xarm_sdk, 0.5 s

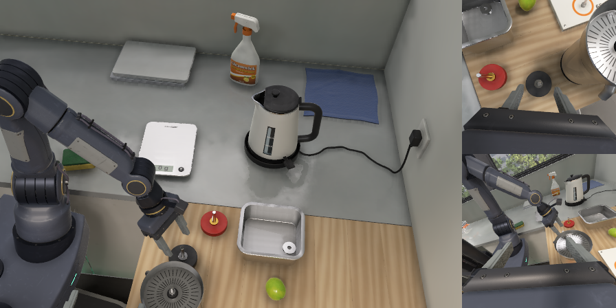R 408 -82 1193, -25 89 -38, 95 17 -25, 110. L 431 182 985, 38 -11 -92, -29 -96 0, 62. Camera 682 -325 1992, -15 63 -76, 96 27 3
right.set_servo_cartesian([407.7, -81.8, 1193.3, -146.7, -63.0, 69.6])
right.set_gripper_position(850)
left.set_servo_cartesian([430.8, 182.1, 985.1, -179.8, -23.2, -17.1])
left.set_gripper_position(481)

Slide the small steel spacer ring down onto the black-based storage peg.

right.set_servo_cartesian([408.1, -81.6, 1193.1, -146.9, -63.0, 69.7])
left.set_servo_cartesian([413.1, 187.4, 1043.3, -179.8, -23.2, -17.1])
left.set_gripper_position(540)
